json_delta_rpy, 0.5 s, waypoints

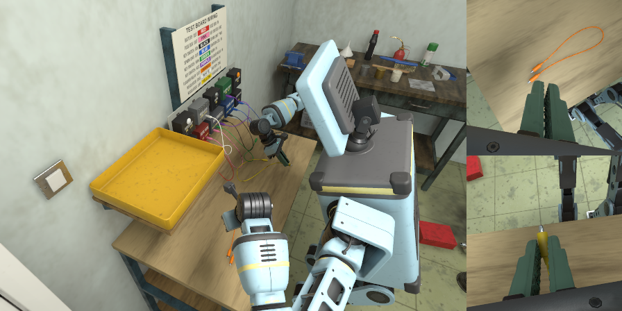R 339 -172 144, -64 -6 -76, -11 99 1, 10. L 352 299 276, 34 -28 -90, -64 -77 0, 4. Base. Camera 143 738 981, 34 -67 -66, -89 -46 1

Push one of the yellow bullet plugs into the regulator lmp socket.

{"right": {"position": {"x": 29.6, "y": 105.6, "z": 128.6}, "rotation": {"roll": -0.4, "pitch": 4.9, "yaw": -30.5}, "grip": 0.00}, "left": {"position": {"x": -0.1, "y": 0.0, "z": 0.4}, "grip": 0.06}, "base": {"forward": 0.1, "left": 0.0, "turn_left": 0.0}}
